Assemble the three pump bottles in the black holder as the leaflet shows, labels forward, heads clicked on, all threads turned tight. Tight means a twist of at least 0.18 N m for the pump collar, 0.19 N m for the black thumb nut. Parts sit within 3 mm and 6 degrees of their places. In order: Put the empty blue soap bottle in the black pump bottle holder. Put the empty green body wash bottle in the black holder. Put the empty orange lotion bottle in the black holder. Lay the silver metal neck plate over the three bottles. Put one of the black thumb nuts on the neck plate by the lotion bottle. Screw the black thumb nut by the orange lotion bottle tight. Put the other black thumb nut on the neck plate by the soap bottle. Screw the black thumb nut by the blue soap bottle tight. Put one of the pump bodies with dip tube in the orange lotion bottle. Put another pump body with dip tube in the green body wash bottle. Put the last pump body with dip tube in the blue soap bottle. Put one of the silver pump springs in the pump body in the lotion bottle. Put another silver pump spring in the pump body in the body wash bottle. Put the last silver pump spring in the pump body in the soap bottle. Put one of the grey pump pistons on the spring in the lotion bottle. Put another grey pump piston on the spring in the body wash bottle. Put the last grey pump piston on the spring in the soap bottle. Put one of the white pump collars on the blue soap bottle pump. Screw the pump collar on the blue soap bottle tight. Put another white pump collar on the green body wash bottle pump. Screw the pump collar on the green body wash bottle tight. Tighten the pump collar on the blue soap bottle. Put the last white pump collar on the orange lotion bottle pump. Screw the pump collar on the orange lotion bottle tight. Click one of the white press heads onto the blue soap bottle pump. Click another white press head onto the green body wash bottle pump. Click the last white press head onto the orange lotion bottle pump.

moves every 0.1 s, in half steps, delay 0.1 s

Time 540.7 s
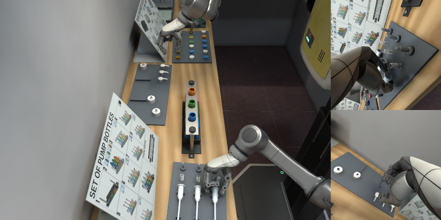C545 R500671515500600500400500504033t515526634i526575635m507575635r489544571e576577574 L536721367492582443599500487019t515474634i516425635m507453580r489456571e622678327

Li500505500
Lt501495500i500505500
Li500505500
Lt500496500i500506500
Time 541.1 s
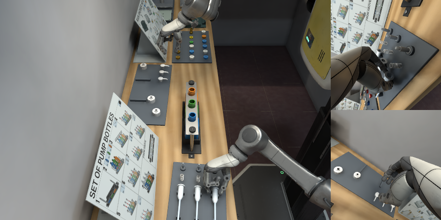C545 R500671515500600500400500504033t515526634i526575635m507575635r489544571e576577574 L536721367492582443599500487009t516468634i516431636m507453580r489456571e622678327

Lt501496500i501506500
Lt501495500i501506500
Lt500496499i500504499
Lt501492497i501507497m500500497r500500497
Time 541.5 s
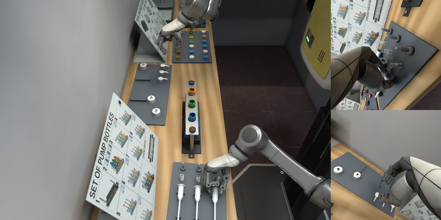C545 R500671515500600500400500504033t515526634i526575635m507575635r489544571e576577574 L536721368492582443599500487006t516467635i517435636m507453580r489456571e622678327

L501492498t501494498i501505498
L501474498i501503499m500500496r500500497
L501450508504500501500t500496499m500500497r500500497e486498498
L499428526511500499500i500504499m500500497r500499497e476502506
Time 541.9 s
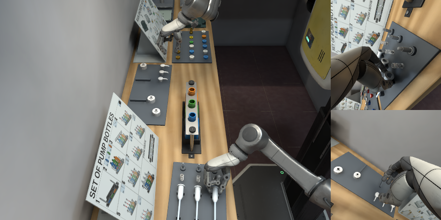C545 R500671515500600500400500504033t515526634i526575635m507575635r489544571e576577574 L536718368492582443599501487006t516466634i517435636m507453576r489456568e621677326

L495418543521498497500e469510524
L493420557528498495500e464518540
L493426567531498495500t501495499i501505498m500500499e460520550
L490430570532498496500i501504499e458520556
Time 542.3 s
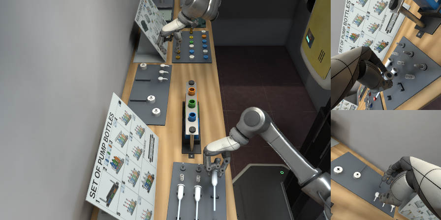C545 R500671515500600500400500504033t515526634i526575635m507575635r489544571e576577574 L535701379494591458599500488006t516466634i517435636m507453574r489455565e615681334

L490436570535498496500e458520562
L492440572535498496500e459518564
L492442572535498496500t500496499
L492444572537498497500
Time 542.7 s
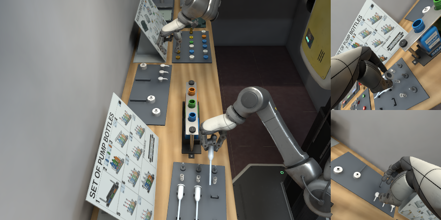C545 R500671515500600500400500504033t515526634i526575635m507575635r489544571e576577574 L532688396498598483599500489006t516466634i517435636m507453574r489455565e606684347

L490446570535498498500
L490448570534498497500e464504564
L492450572537498497500e456496539
L490450570537498497500e452488517
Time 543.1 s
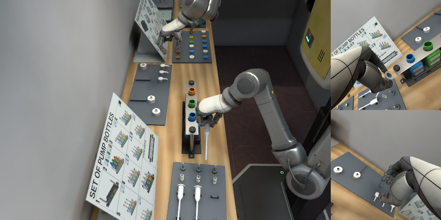C545 R500671516500600500400500504033t515526634i526575635m507575635r489544571e576577574 L530677413501600509600500491006t516466634i517435636m507453574r489455565e599685360

L492452569537498497500e454486511
L492454569537498497500e458486506
L493458570537500497500t501495499i500506498r500500499e461488503
L492460572537498500500t501493499i500507498m500500499e468488504
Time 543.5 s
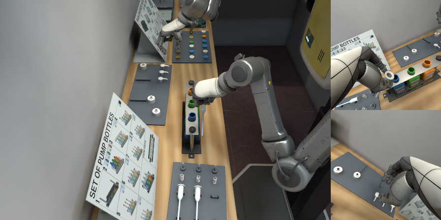C545 R500671515500600500400500504033t515526634i526575635m507575635r489544571e576577574 L528668428503595532600500492006t516466634i517435636m507453574r489455565e591683362

L492462572537498500500i501508498m500500498r500499498e473488501
L490466570538498498500t501492498m500499497r500499498e476488498
L492474569538498498500r500499498e486494501
L492480569538498498500e495498503
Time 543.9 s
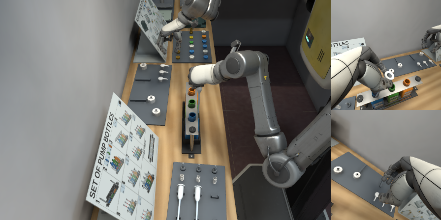C545 R500671516500600500400500504033t515526634i526575635m507575635r489544571e576577574 L526659445504583556600500493005t516466635i517436636m507452572r489455564e584680363

L492490572538498498500m500500499e498498499
L492500572537498500500e506502500
L494510560533498499500e515508504
L496516541524498499500e514506499
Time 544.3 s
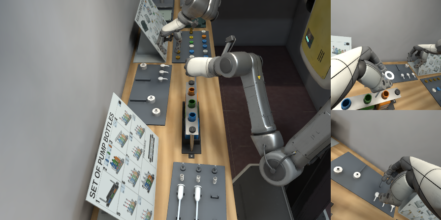C545 R500671516500600500400500504033t515526634i526575635m507575635r489544571e576577574 L523656464504563578600500495006t516466634i517435636m507452570r489454562e584680364

L499516523516498500500e508502491
hold
Lt502494499i501507498
L503500497t501496499i500505498m500500501r500500501
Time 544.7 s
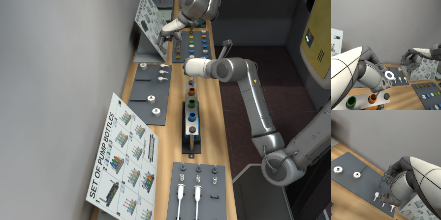C545 R500671515500600500400500504033t515526634i526575635m507575635r489544571e576577574 L523658469504555583600500495006t516466634i517435636m507452570r489454562e585681363

Lm500501502r500501501
L500506497r500501502
L497520495499500502500m500501502
L497538495
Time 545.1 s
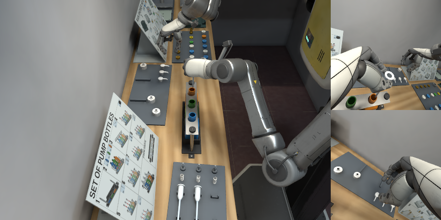C545 R500671516500600500400500504033t515526634i526575635m507575635r489544571e576577574 L523659469504555583600500496006t516466634i517436635m507453572r489455564e586681363

L498556496
L501566496
L503570497
L503570497e529508490
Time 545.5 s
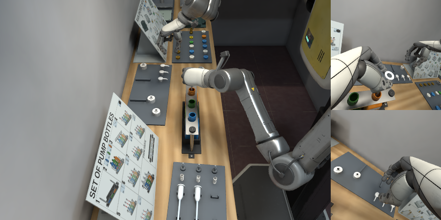C545 R500671515500600500400500504033t515526634i526575635m507575635r489544571e576577574 L522672469504556583600501495006t516466634i517435635m507453573r489455564e594684361

L503570497
L501562496t502493499
L501548498t502494499
L501530498
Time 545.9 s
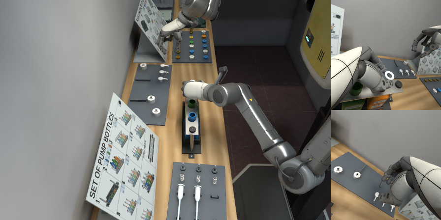C545 R500671515500600500400500504033t515526634i526575635m507575635r489544571e576577574 L522685469504555583600501495005t516466634i517435635m507453573r489455564e598685360

L503512497t502495499
hold
Lr500500501
hold
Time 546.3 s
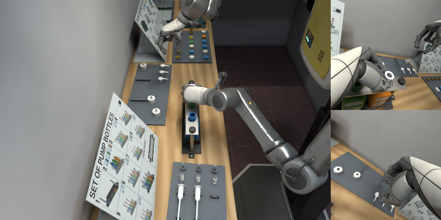C545 R500671515500600500400500504033t515526634i526575635m507575635r489544571e576577574 L522689469503556583600501496005t516466635i517435635m507453573r489455565e600686360

Lt501498499i501503499
Lt500499500i500501500r500500499
Lt500501500i500499500r500500499
hold
Lt500501500i500499500
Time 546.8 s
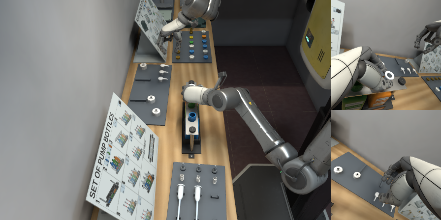C545 R500671515500600500400500504033t515526634i526575635m507575635r489544571e576577574 L522689469503556583600501496007t516467635i517434636m507453573r489455564e600686360

Lt500502500i500499500
Lt499505500i499494500
Lt498509500i499492500m500500502r500501503
Lt499509500i500491500m500499504r500501505
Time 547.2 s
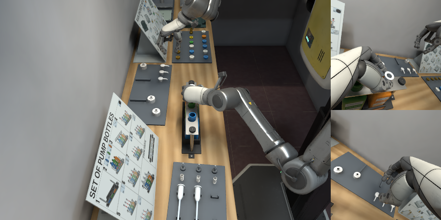C545 R500671515500600500400500504033t515526634i526575635m507575635r489544571e576577574 L522689469503556583600501496012t515470635i516430636m507453573r489455564e600686360

Lt499504500i500495500r500501505
Lm500500502r500500504
Lm499500502r500500502
Lm499500502
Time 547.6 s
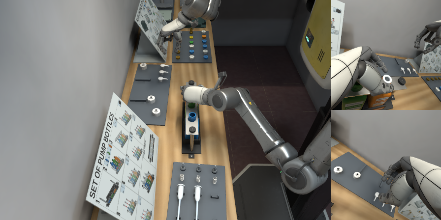C545 R500671515500600500400500504033t515526634i526575635m507575635r489544571e576577574 L522689469503556583600501496021t514476635i516424636m507452577r489456570e600686360

Lm500500502
Lm500500502
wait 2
L502484488496500499500t500498500i500501500m500500501
L501470477490500499500r500500501
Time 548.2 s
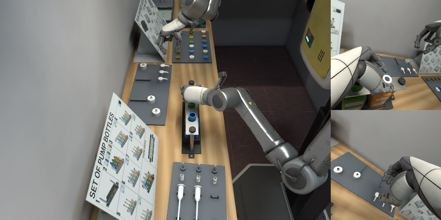C545 R500671516500600500400500504033t515526634i526575635m507575635r489544571e576577574 L522689469504556583600500496021t514476635i516423636m507453580r489456571e600685359

L502466454479502500500
L502468436469502503500
L501472425465502502500e443464441
L502478423465502502500e441460442
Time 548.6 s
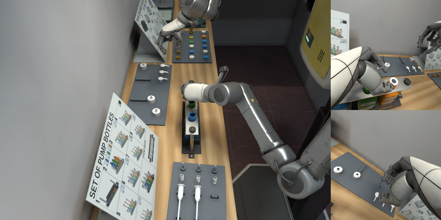C545 R500671515500600500400500504033t515526634i526575635m507575635r489544571e576577574 L521683457503570572600500495019t514474635i517424636m507453580r489456572e591680350

L501484425463504503500
L501488425462504502500
L502492426462502502500
L502496426462502502500
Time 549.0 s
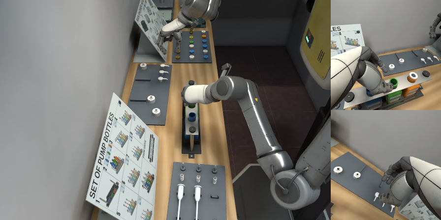C545 R500671515500600500400500504033t515526634i526575635m507575635r489544571e576577574 L521680440503586551600501493019t514474635i517424636m507453580r489456572e582673339

L501502425462502502500
L501508425462502502500
L501516425463502503500e480464462
L501520425463502503500e484466460
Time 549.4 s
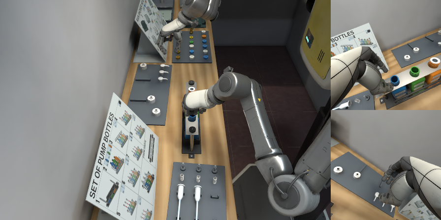C545 R500671515500600500400500504033t515526634i526575635m507575635r489544571e576577574 L521682423501597525600501492019t514474635i517424636m507453580r489456572e578666331

L501526425462502502500e490470465
L501532428463502500500e496476471
L501538428463502503500e502478470
L502542426463502503500e503482471
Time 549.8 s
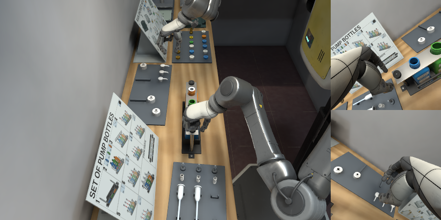C545 R500671515500600500400500504033t515526634i526575635m507575635r489544571e576577574 L521689406499600498600500491019t514474635i517424636m507453580r489456572e578660323

L504548427463502503500e506484474
L502552426463500503500e509488477
L501554428465500504500e510490479
L503556429465502504500
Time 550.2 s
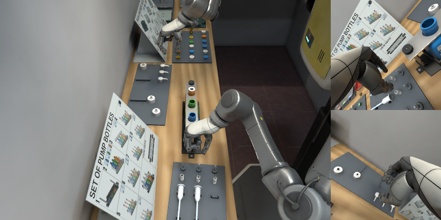C545 R500671515500600500400500504033t515526634i526575635m507575635r489544571e576577574 L521700389497596471599500490019t514474635i517424636m507453580r489456572e580657318

L502556426465502504500
L503554429466502503500
L504542446472502502500
L501528464482500503500
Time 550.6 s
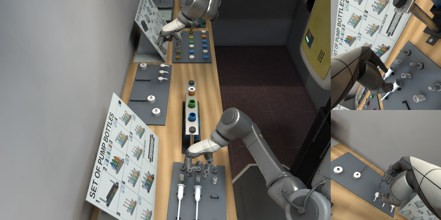C545 R500671515500600500400500504033t515526634i526575635m507575635r489544571e576577574 L521711373494585448599500488019t514474635i517424636m507453580r489456572e583657315

L501514483492500501500
hold
hold
L501498498
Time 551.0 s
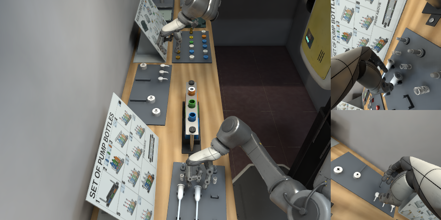C545 R500671515500600500400500504033t515526634i526575635m507575635r489544571e576577574 L521714369493582443599500488019t514474635i517424636m507453580r489456572e583657315

L501500498
L503506500e496498502
L504514501e497500503
L503522500500502503500e502504504
L504528498e503508505
